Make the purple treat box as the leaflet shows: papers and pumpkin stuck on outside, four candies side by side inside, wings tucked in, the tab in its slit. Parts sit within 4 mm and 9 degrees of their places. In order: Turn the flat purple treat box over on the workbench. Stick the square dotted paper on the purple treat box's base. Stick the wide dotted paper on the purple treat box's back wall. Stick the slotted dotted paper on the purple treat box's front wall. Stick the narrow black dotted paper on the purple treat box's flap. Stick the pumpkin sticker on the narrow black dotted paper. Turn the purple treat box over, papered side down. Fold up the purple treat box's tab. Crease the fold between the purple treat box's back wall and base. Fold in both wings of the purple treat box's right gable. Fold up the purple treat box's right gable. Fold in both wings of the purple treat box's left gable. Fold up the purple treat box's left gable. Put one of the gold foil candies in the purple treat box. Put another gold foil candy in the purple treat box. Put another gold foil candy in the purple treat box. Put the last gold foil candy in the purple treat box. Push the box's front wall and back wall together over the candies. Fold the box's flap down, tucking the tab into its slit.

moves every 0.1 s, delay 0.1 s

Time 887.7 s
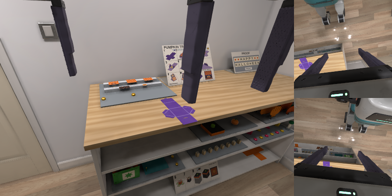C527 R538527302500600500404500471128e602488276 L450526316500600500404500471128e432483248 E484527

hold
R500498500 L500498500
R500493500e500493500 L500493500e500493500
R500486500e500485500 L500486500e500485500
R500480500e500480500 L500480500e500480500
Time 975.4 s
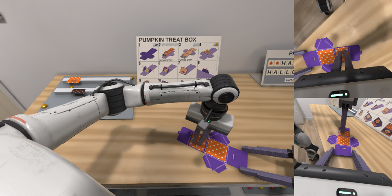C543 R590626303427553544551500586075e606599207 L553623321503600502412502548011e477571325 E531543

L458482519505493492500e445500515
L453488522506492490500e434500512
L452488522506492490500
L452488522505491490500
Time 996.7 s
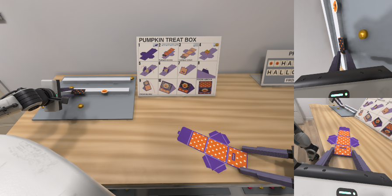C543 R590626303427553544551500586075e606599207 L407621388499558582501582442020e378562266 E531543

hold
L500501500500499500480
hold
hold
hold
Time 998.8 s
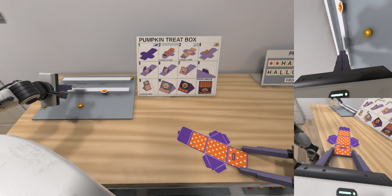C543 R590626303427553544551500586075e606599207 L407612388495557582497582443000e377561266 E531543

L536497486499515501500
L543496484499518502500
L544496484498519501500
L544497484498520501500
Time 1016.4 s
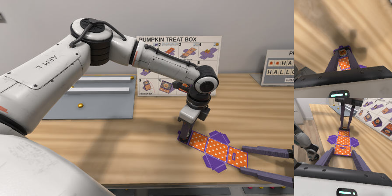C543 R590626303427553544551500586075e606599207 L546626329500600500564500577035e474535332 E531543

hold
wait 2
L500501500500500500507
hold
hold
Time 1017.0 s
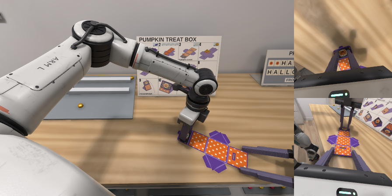C543 R590626303427553544551500586075e606599207 L546628329500600500564500577035e474536332 E531543

hold
hold
hold
L500497500
L500491500
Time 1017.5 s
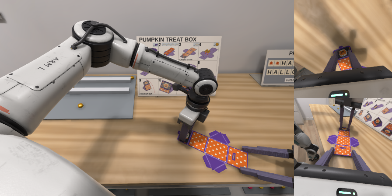C543 R590626303427553544551500586075e606599207 L546628329500600500564500577042e475536332 E531543

L501489500
hold
hold
hold
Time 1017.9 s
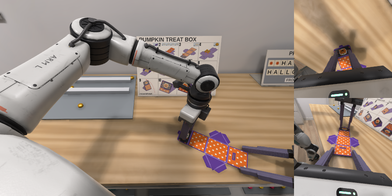C543 R590626303427553544551500586075e606599207 L546625329500600500564500577042e474535332 E531543

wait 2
L500501500500500500460
L500501500500500500460
L500501500500500500460
hold
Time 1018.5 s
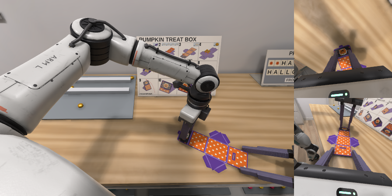C543 R590626303427553544551500586075e606599207 L546625329500600500564500577023e474535332 E531543

L500500500500500500477
L500501500
L500506500
L500510500
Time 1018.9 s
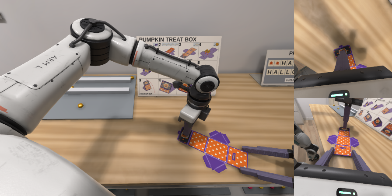C543 R590626303427553544551500586075e606599207 L546627329500600500564500577000e474535332 E531543

L500508500
hold
hold
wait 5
L495484503500500500520e493488501
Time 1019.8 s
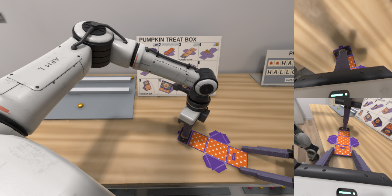C543 R590626303427553544551500586075e606599207 L546628329500600500564500577000e475536332 E531543

L488467507e484477502
R500495500 L475463514
R499488500 L464469520
R499477501502500504500 L460472524
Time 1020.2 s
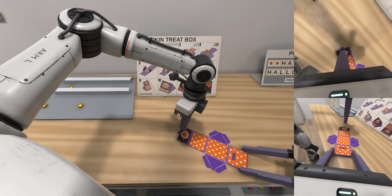C543 R590625303427553544551500586075e606599207 L540617332501600500564499577001e467529333 E531543

R499467501505499509500 L460472524
R500461500507499512500 L459472523e460488498
R499460500508499512500 L462474522500499501500e465488496
R499459501508499513500 L476484513499492501500e480493497
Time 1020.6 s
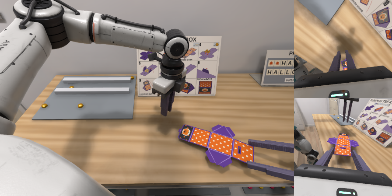C543 R590610303421539547551500586075e607598208 L520604343501600500564499577020e444523333 E531543

R499459501507499513500 L492495504498485501500e494499499
R500460501507500513500 L500500501498481501500e501500500
R499462501506500512500 L501501500498481500500
R499476500498501511500 L500500500498481499500
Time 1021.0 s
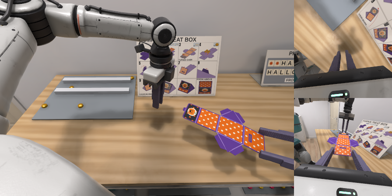C543 R590592304415519549550500587075e606598210 L516601345501600498545502589020e443523332 E531543

R499492500488502511500 L500500500497481499500
R500500500478503513500e501500500 L500500500497481500500
R500501500471505517500 L500501500498481500500e500497499
R500501500464506521500 L500500500498481500500
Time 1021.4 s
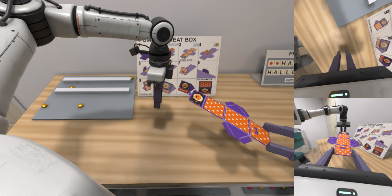C543 R589588304414514549551529581075e607598210 L516601345503600494518505598020e442523332 E531543

R500501500459507523500 L500499500498481500500
R501500500457507524500 L500500500498481500500
R500500500457507525500 L500501500498481499500
R500500500457507525500 L500500500498481499500
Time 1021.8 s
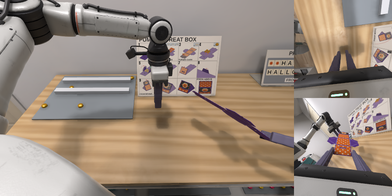C543 R589588304414514549537584540075e610595207 L516601345505600493489508599020e441523332 E531543

R500500500456507525500e505495497 L500500500498481500500e497497499
R501500500456507525500 L500500500498481500500
R500500500457507525500 L500500500498481499500
R500500500457507525500 L500500500498481499500
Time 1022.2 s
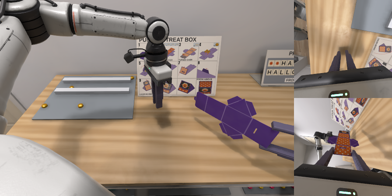C543 R589589304414514549506598483075e612594206 L516601346507599492464510593020e440522332 E531543

R500499500459507523500 L500500500498483500500
R500500500474504514500 L500500500498490500500
R500500500491501505500 L500500500499496500500
R500500500
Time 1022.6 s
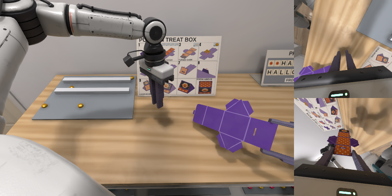C543 R589588304414514549475572435075e615590204 L516601346510599491444513582020e438523332 E531543

hold
R500500500497501502500 L500500500500499500500
R500500500482503511500 L500500500499493500500
R500500500466505519500 L500500500499485499500e496495498
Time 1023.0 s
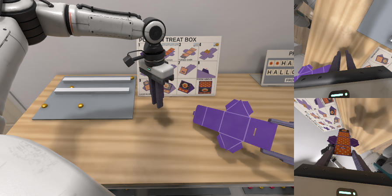C543 R589588304414514549471567431075e616590204 L516601345510599491441514580020e438523332 E531543

R500500500463506521500 L500500500498481499500
R500500500467506519500e503496497 L500499500498481500500
R500500500475504515500 L500500500498481500500
R500503500483502510500 L500500500498482499500
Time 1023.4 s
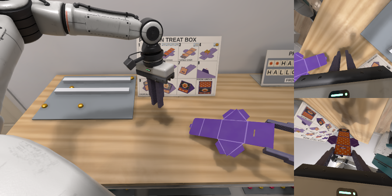C543 R589589304414514549454519414075e617588202 L516601346513599491424516563020e437521331 E531543

R500516500491501505500 L500500500498489499500
R500530500
R500538500499501500500
R499538500498501498500
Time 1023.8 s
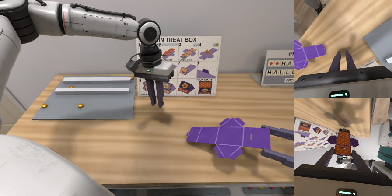C543 R589597304414514549451500413075e616590203 L516601346515598491414518549020e435521331 E531543

R498533501496500493500
R498528501494500488500
R498525502492500485500
R497522502491500485500 L503501498
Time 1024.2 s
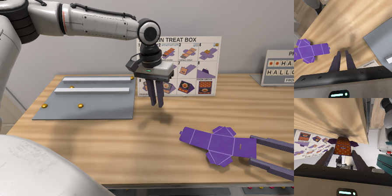C543 R589610304416524548450500413075e615590203 L516601345515598491415518549020e435521331 E531543

R497517502491500485500 L519504489500500499500
R497512502492500486500 L537508479499500498500
R497509502492500486500 L546510474498500497500e534499504
R497507502492500487500 L547510473498500496500
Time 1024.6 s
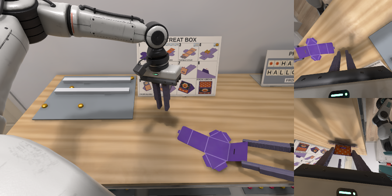C543 R587618305425550543450500413075e619585204 L527604339517598490415520549020e446522332 E531543

R498503501495500491500 L546509473498500496500
R499501500 L543508475498500496500
L527505485
L509502495
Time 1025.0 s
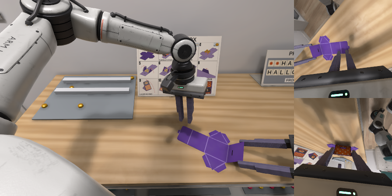C543 R586619306431561539450500413075e620583205 L546607328522597487416525548020e459524333 E531543

hold
hold
hold
hold
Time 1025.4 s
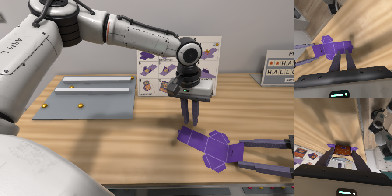C543 R586619306431560539450500413075e620583205 L547607328522597487416526548020e459524333 E531543

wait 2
R499499499504500498500 L492515505497500495500e484509503
R498497497508500496500 L484530510494500491500
R498496497510500494500 L481536512494500490500
R498496497509500494500 L486533509495500491500
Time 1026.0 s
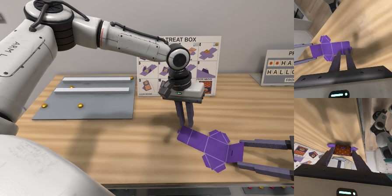C543 R586619305433560543450506413075e620583202 L543614330529594483418533547020e452528334 E531543

R499497497509500495500 L494526503
R498497497509500496500 L501519499
R499498498506500497500 L505511498
R500499499501500499500 L505504498
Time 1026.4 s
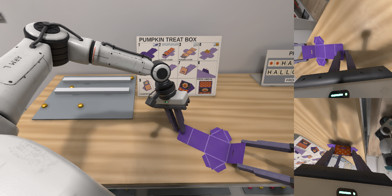C543 R585617304438558552452524416075e621583193 L541626332536591479421542545020e447538335 E531543

R501500501498499502500 L503501499503500504500
R500501502496499503500 L502501499505500508500
R500502502495500503500 L502501499506500511500e526483498
R499502502495500503500 L502501499507500511500
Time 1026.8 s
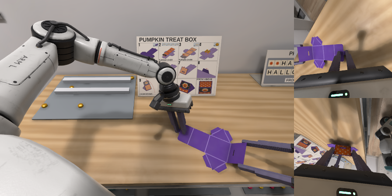C543 R586617304437559550451520415075e621583195 L541627332530594482419535547020e451536335 E531543

R499502503495500504500 L502501499507500511500
R499502503495499504500 L502501499506500511500
R500502503495499504500 L502501499506500511500
R499502502494500504500 L502501499506500510500
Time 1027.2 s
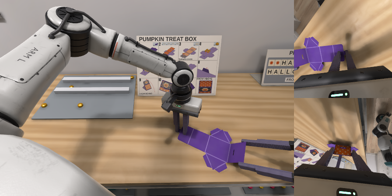C543 R586617305434560545451510414075e621583201 L542627331512599493414514550020e467529333 E531543

R499502502494500504500 L503500499506500510500
R499502502495500504500 L503500498506500509500
L502500499504500506500
R500501501499500501500 L501499499502500503500
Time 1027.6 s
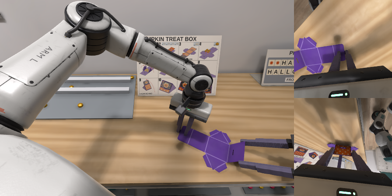C543 R586618305431560540450501413075e621583204 L543627331499600501413498550020e476527330 E531543

L502499498
L504500497
L506500497500500500500
L505500498
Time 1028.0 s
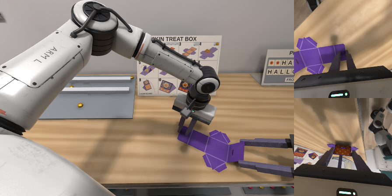C543 R586618306430560540451500413075e621583205 L544627330496600503414495550020e478527329 E531543

hold
L500500500
L496499502499500498500
L493497504498500497500
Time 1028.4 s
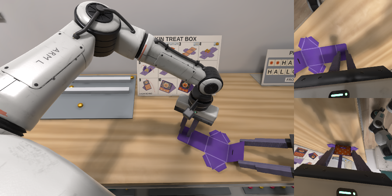C543 R586618306430560540451500413075e620583205 L545626330496600503413495550020e478527329 E531543

L491491506498500497500e483493505
L490484505e484488503
L491472505499500499500e483483501
L492466505
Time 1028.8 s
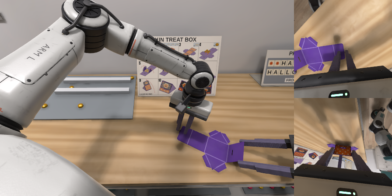C543 R586619306430560540450500413075e620583205 L541623332500600501413499550020e473525330 E531543

L495477503
L498492500
R500500500
hold
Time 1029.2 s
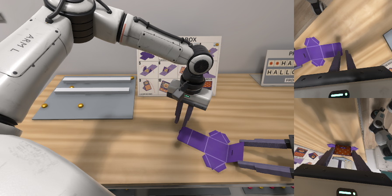C543 R586619306430560540450500413075e620583205 L539614333500600500413500550020e468520330 E531543

hold
L509503495497500494480
L519504490493500487500
L522504488491500485500
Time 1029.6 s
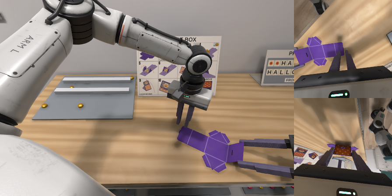C543 R586619306430560540450500413075e620583205 L542614331506600497414507550020e467521331 E531543

L522504487491500485500
L523504486491500485500
L522504487491500485500e488516504
L521505489491500484500e487519504
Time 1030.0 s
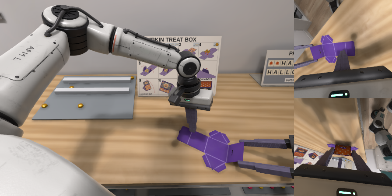C543 R586619306430560540450500413075e620583205 L553616325531593482419536547000e460531334 E531543

Re498502501 L519507489492500484500
L516513491492499485500
L512518493491499486500
L508520496493500489500
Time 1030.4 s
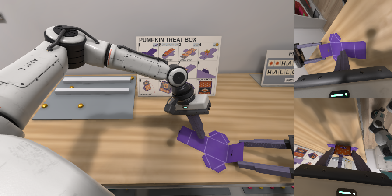C543 R586619306430560540450500413075e620584205 L560622321550581471429558540000e455543335 E531543

R500498500499500498500 L504518498497500493500
R497489502496500493500 L502511498499500496500
R493479504492500487500
R488474507491500483500
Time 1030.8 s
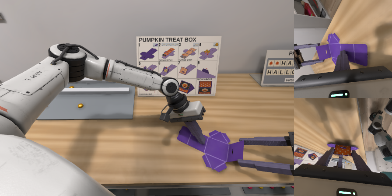C543 R585616306435566537450499413075e621582206 L561627320556577468434564538000e453550335 E531543

R486475508491500483500
R484477509491499484500
R483479510490500484500
R480482511490500483500
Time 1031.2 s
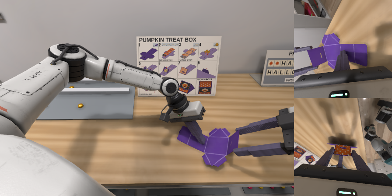C543 R578604310457587524450500413075e622569224 L561627320556577468434564538000e453550335 E531543

R478484512491500483500
R477487513491499484500
R476490514490499484500
R475493514490500484500
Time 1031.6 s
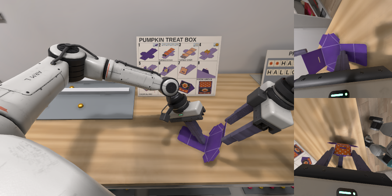C543 R568599316481598511450500413075e612559246 L561627320556577468434564538000e453550335 E531543

R476495513491500485500e466470540
R486497508495500490500e479477523
hold
R500499500
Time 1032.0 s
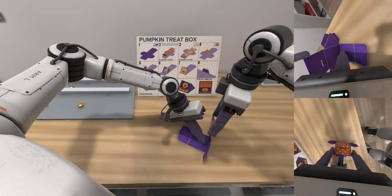C543 R562598320497600502450500413075e603550256 L561626320556576468434565538000e453550335 E531543

hold
hold
hold
hold
R502500499499499499500 L487487507501500503540
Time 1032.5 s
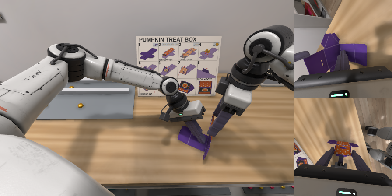C543 R562598320496600503450500413075e603550256 L561626320556576468434564538000e452550335 E531543

R505501498498499498500e501492500 L474471515502500505540
R505501497498500497500e502490499 L469462518503500505540
R508503495e505493497 L471465517503500505540
R520513488499500499500 L483472516504500507540
